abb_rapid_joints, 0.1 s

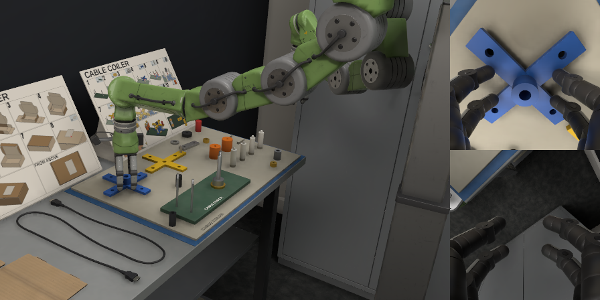R joints 45 -23 78 60 118 151 117, 356 -472 159, 1 0 -100, 71 -71 1, 40, tips 19 -28 147, 18 28 147, -18 27 146, -18 -28 147. L joints -7 43 9 33 148 103 -78, 651 128 32, 0 0 -100, 60 -80 0, 63, tips 17 37 147, 18 -41 147, -18 -39 147, -18 39 147. Torso joints 777. Base. Camera -95 1259 737, 34 -85 -41, -91 -40 7
T_ROB_R: MoveAbsJ [45.2,-23.0,77.7,59.6,117.7,150.9,117.2], vmax, fine, tool0;
T_ROB_R: g_MoveTo 40.0;
T_ROB_R: Set_thumb [18.8,-28.2,147.0];
T_ROB_R: Set_index [18.4,27.8,146.9];
T_ROB_R: Set_middle [-18.4,27.5,146.3];
T_ROB_R: Set_ring [-18.4,-27.7,146.6];
T_ROB_L: MoveAbsJ [-6.9,43.3,9.0,33.1,148.0,102.8,-78.0], vmax, fine, tool0;
T_ROB_L: g_MoveTo 62.6;
T_ROB_L: Set_thumb [16.7,37.3,146.6];
T_ROB_L: Set_index [18.4,-41.3,146.7];
T_ROB_L: Set_middle [-18.4,-39.4,146.7];
T_ROB_L: Set_ring [-18.4,38.7,146.7];
Set_torso [777.3];
Set_base [0.0,0.0,0.0];

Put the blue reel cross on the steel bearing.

T_ROB_R: MoveAbsJ [45.3,-23.1,77.8,59.7,117.7,150.9,117.1], vmax, fine, tool0;
T_ROB_R: g_MoveTo 40.6;
T_ROB_R: Set_thumb [18.9,-27.9,147.0];
T_ROB_R: Set_index [18.4,28.4,146.9];
T_ROB_R: Set_middle [-18.4,27.2,146.4];
T_ROB_R: Set_ring [-18.4,-27.5,146.5];
T_ROB_L: MoveAbsJ [-7.6,38.2,14.9,37.3,144.7,109.7,-80.6], vmax, fine, tool0;
T_ROB_L: g_MoveTo 47.6;
T_ROB_L: Set_thumb [18.2,19.3,142.8];
T_ROB_L: Set_index [18.4,-13.2,140.7];
T_ROB_L: Set_middle [-18.4,-10.8,140.1];
T_ROB_L: Set_ring [-18.4,9.9,139.6];
Set_base [-0.1,0.0,0.0];
